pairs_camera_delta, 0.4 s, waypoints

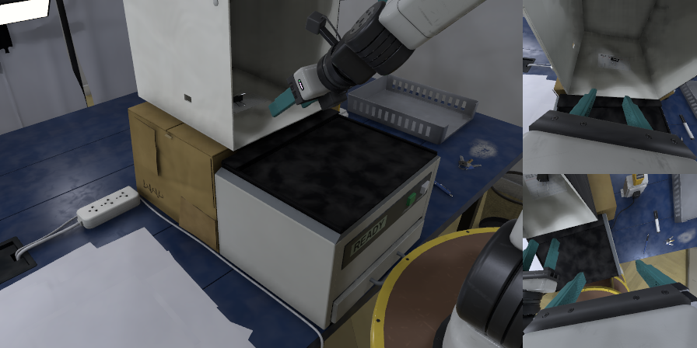R 256 -263 826, 0 83 56, 72 -38 57, 110. L 55 -130 839, -41 20 89, 83 -31 46, 58. Camera 689, 0 -83 -56

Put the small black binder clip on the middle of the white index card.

R: position x=+0 y=+0 z=+0 rotation rx=+0.1 ry=+0.0 rz=+0.0 | L: position x=+1 y=+0 z=-1 rotation rx=-0.1 ry=+0.0 rz=+0.0
